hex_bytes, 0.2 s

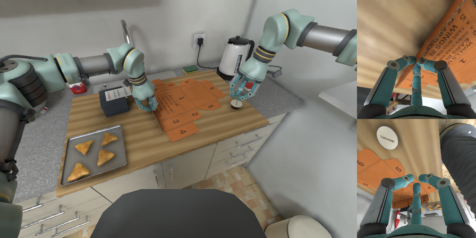R 234 356 461, -23 97 0, -49 -11 -87, 12, tips 0 -14 147, 12 7 146, -12 7 147. L -123 445 482, 15 99 9, 2 -9 100, 0, tips 0 7 146, 8 -4 147, -6 -2 146. Base. Head 0 47. Camera 528, 0 73 68, 100 0 0

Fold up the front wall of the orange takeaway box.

800800800800800800EA180080080080080080080080080068C70A8297BB825667D96800800800800800800800800800800800800800800
